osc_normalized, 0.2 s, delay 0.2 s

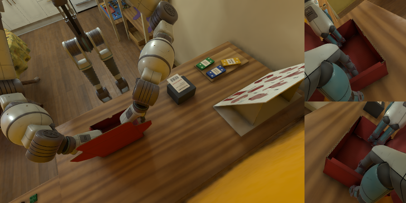R 636 -179 29, -1 -16 -99, 6 98 -16, 4, tips 22 47 151, 29 71 153, 6 72 152. L 648 39 48, 2 15 -99, 6 99 15, 39, tips 21 -30 153, 29 -90 155, 6 -87 154. Base. Camera 952 35 688, -49 18 -85, 50 86 -11

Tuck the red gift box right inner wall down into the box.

[0.000, 0.000, 0.000, 0.000, 0.000, 0.000, 1.00, 0.000, 0.000, 0.000, 0.000, 0.000, 0.000, 0.000, 0.000, 0.000, -0.004, 0.003, 0.189, -0.106, 0.013, 0.001, 0.38, 0.000, 0.000, 0.000, 0.000, 0.000, 0.000, 0.000, 0.000, 0.000, 0.000, 0.000, 0.000]
